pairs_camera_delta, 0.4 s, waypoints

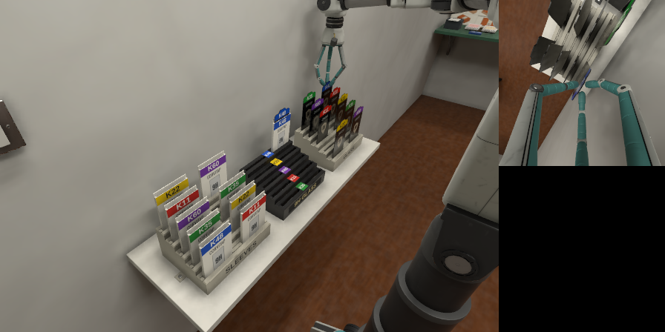R 307 -329 1184, 3 81 58, -76 -36 54, 16, tips 0 -14 199, 12 7 199, -13 8 199. Base. Camera 698, 0 -80 -60

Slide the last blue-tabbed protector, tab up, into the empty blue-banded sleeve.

position x=+3 y=+5 z=+0 rotation rx=+0.8 ry=-0.4 rz=+0.5 grip=-14 thumb thumb_x=+0 thumb_y=+7 thumb_z=+0 index index_x=-7 index_y=-4 index_z=+0 middle middle_x=+6 middle_y=-4 middle_z=+0 | base forward=+0 left=+0 turn_left=+0.0
